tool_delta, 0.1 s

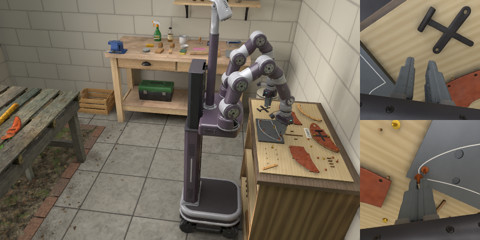R 627 1015 1496, 5 100 -3, -47 6 88, 4. L 619 1008 1828, 0 100 0, 75 0 66, 20. Base. Camera 1097, 0 53 85, 100 -1 0

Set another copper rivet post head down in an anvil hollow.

R511551501496503509497 L500500500500500500500 B500500500
